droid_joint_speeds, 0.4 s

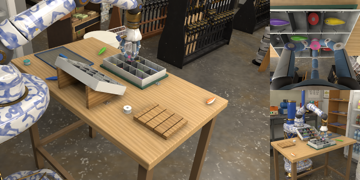R joints 11 57 17 58 -15 67 -56, 671 -32 78, 1 1 -100, 50 86 1, 27, tips 0 -21 147, 19 11 147, -18 11 147. Torso joints 502. Base. Camera -213 -868 647, 63 56 -53, 70 -72 6

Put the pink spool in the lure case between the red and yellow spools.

[-0.01, 0.06, -0.01, 0.01, -0.02, -0.08, 0.00, 0.92, 0.000, 0.000, 0.000, 0.000, 0.000, 0.000, 0.000, 0.000, 0.000, 0.000, 0.000, 0.000, 0.000]
